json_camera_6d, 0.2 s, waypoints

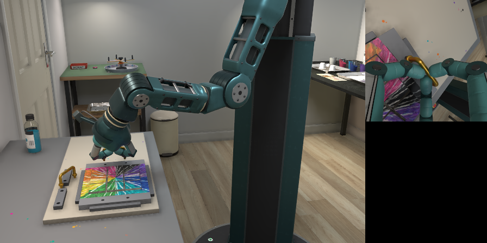R -187 81 959, -13 50 86, 78 -48 40, 7, tips 0 -11 135, 12 7 136, -9 5 135. Base. Camera 1150, -1 -95 -32
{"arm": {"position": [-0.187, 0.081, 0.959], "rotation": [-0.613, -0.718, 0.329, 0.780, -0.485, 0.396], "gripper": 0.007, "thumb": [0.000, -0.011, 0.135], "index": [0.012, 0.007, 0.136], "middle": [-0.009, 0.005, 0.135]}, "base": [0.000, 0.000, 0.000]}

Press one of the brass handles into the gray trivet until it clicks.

{"arm": {"position": [-0.185, 0.086, 0.963], "rotation": [-0.608, -0.722, 0.329, 0.785, -0.486, 0.384], "gripper": 0.000, "thumb": [0.000, -0.010, 0.134], "index": [0.006, 0.003, 0.133], "middle": [-0.008, 0.004, 0.134]}, "base": [0.000, 0.000, 0.000]}
